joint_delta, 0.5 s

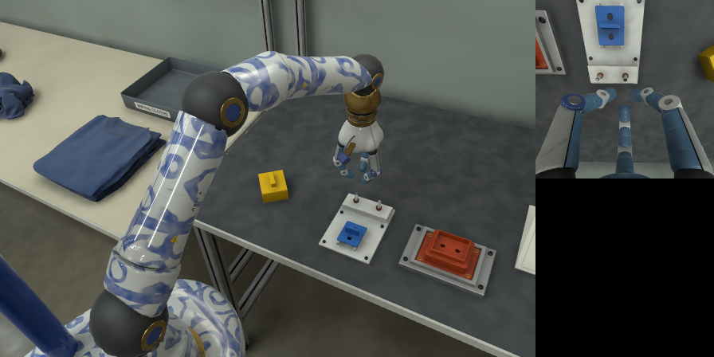R joints -14 42 -17 72 12 67 -83, 622 36 114, 1 -1 -100, 19 98 0, 23, tips 0 -23 147, 16 9 146, -16 9 146. Torso joints 529. Base. Camera 51 -419 810, 41 59 -69, 75 -65 -10

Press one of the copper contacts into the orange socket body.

R501507504522501473498497t500504500i500501500m500500500 B500500500
